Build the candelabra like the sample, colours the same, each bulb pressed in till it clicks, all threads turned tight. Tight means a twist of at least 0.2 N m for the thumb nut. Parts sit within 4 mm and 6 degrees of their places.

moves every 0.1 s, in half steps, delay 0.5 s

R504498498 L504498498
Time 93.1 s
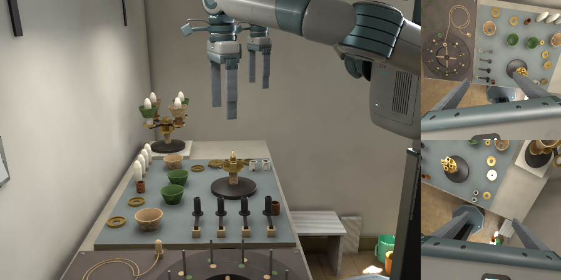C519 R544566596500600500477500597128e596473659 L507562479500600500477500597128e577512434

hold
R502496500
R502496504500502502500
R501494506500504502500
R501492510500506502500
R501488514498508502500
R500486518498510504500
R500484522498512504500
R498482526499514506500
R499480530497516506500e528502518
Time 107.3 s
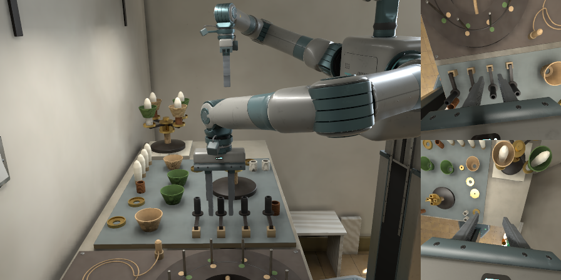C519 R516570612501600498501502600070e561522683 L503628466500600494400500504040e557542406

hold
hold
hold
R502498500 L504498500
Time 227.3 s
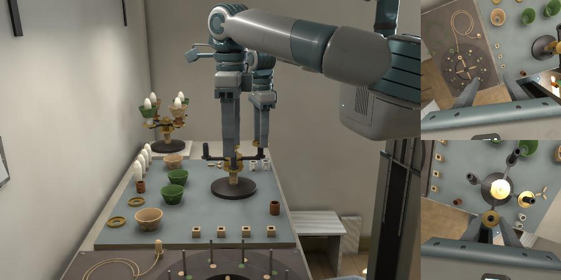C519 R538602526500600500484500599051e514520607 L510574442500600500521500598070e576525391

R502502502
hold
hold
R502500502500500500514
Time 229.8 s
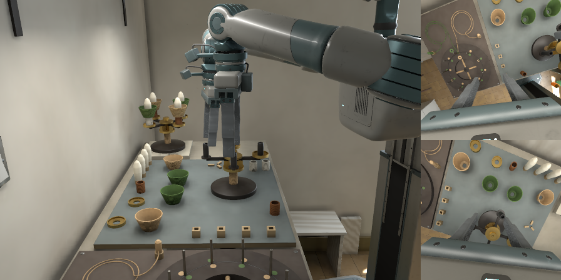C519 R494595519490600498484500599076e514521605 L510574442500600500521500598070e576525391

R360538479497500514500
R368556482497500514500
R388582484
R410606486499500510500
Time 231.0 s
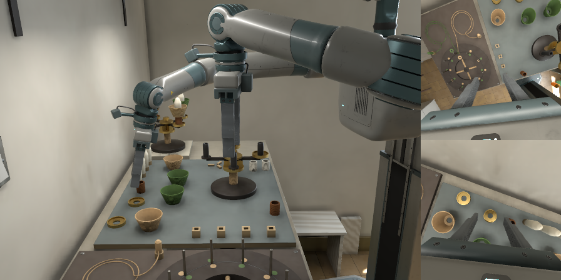C519 R437626509476597496484500599076e513548574 L509574442500600500521500598070e576525391

hold
hold
hold
hold
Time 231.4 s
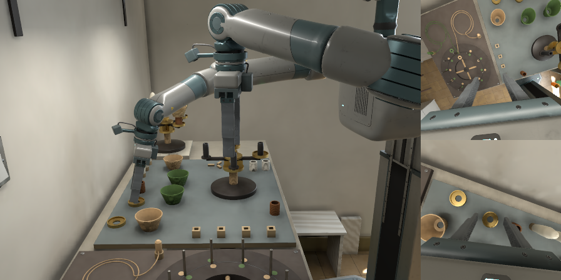C519 R437634509475597496484500599076e513552572 L510574442500600500521500598070e576525391

hold
R506496501
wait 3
R502498504
hold
hold
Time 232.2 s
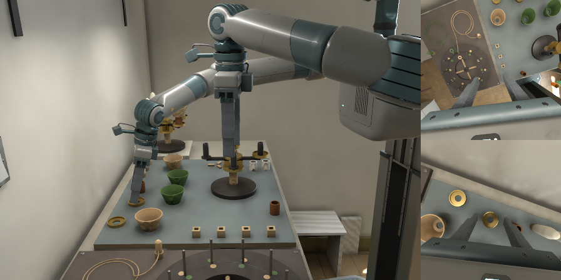C519 R437634509474597496484500599076e513553572 L510574442500600500521500598070e576525391

R502510504
R502524504
R502530504
R504528502
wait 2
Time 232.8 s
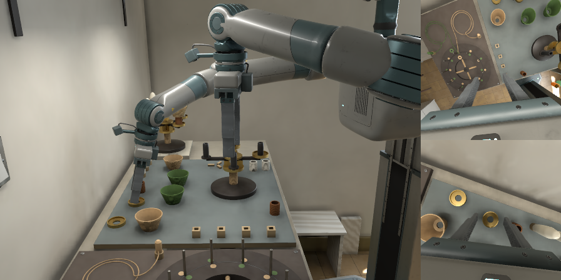C519 R437634509474597496484500599076e513553572 L510574442500600500521500598070e576525391

R502500504
R502498504500500500460
R502498504500500500460
R504498502500500500460
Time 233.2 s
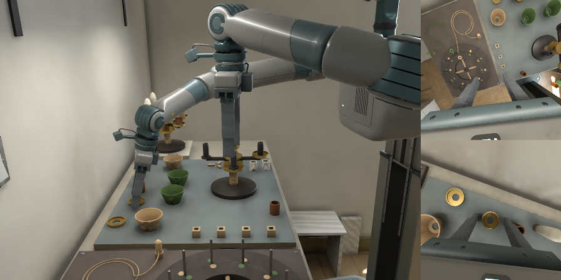C519 R437639509475597496484500599076e514555572 L509574442500600500521500598070e576525391

R504498502500500500460
R504494502500500500490
R506478503500500500490
R512456505500500500490
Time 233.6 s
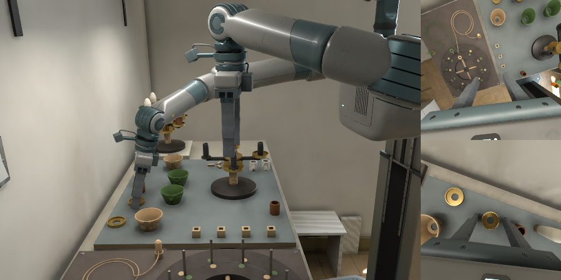C519 R437639509475597496484500599050e514556571 L510574442500600500521500598070e576525391

R533428513
R560410523
R585404532
R600402539
R608404540
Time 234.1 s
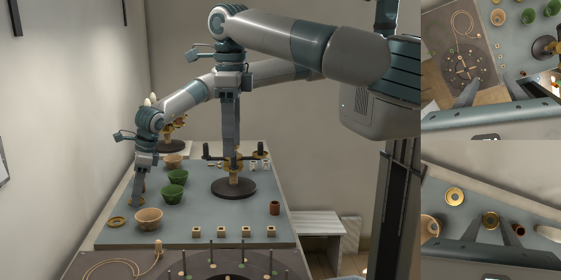C519 R437638509475597496484500599050e513554572 L509574442500600500521500598070e576525391

R612406540
R612408540
R612410540
R612410542
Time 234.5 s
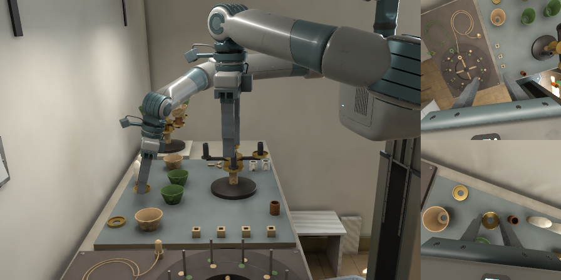C519 R444627511474596496484500599050e511546582 L509574442500600500521500598070e576525391

R614410542e518432561
R614412542e521430558
R612422540
R602450535
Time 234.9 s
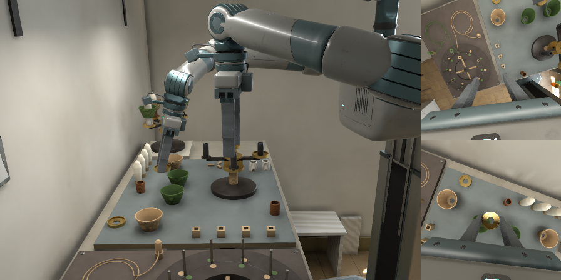C519 R460612517474596496484500599050e511534598 L510574442500600500521500598070e576525391

R585480530
R558510521
R533526513
R517524507
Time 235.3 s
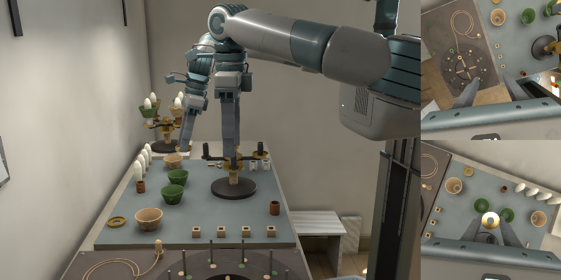C519 R477599523474596496484500599050e514523609 L510574442500600500521500598070e576525391

hold
hold
hold
hold
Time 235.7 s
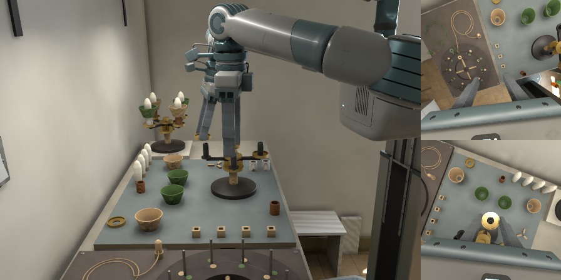C519 R492594528474597496484500599050e516518615 L510574442500600500521500598070e576525391

hold
hold
hold
R500498502
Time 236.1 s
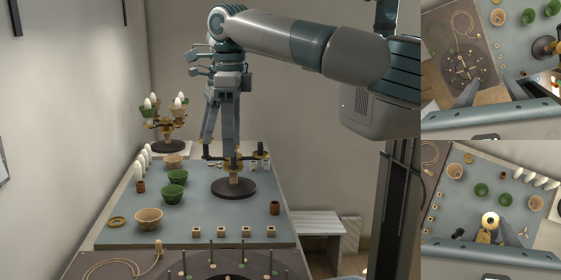C519 R493597528475597496484500599050e516519615 L509574442500600500521500598070e576525391

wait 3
R500506502
R498512502
R498526502
R500536502
R502550502
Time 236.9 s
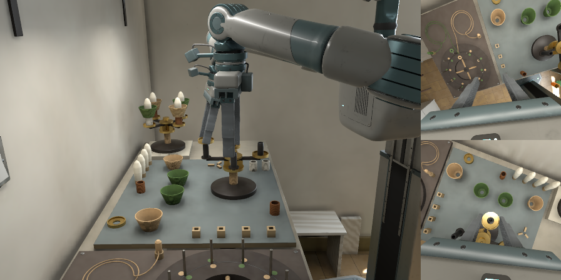C519 R493597528475597496484500599050e516519615 L510574442500600500521500598070e576525391

R502558502
R502552502
R502538502
hold
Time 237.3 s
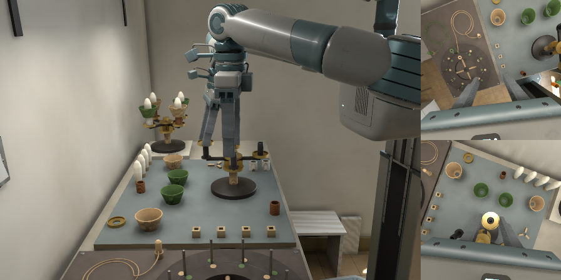C519 R492599528475597496484500599050e515520615 L510574442500600500521500598070e576525391

R502508502
hold
hold
hold
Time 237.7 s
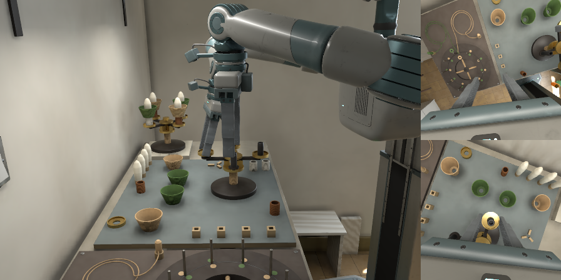C519 R492608528475597496484500599050e514525614 L509574442500600500521500598070e576525391

R502502502500500500515
hold
hold
hold
R502484504 L491504509500500502506
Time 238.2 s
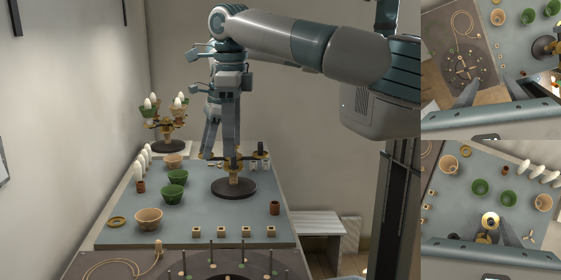C519 R492609528475597496484500599050e514527614 L510574442500600500521500598070e576525391

R503458506 L471518517500496504500
R506428518 L443538531501492508500
R512404539500500498500e522442540 L416558544501488510500
R522398568499500494505 L396570553501486514500
R529404598501502490500 L385578559501486514500
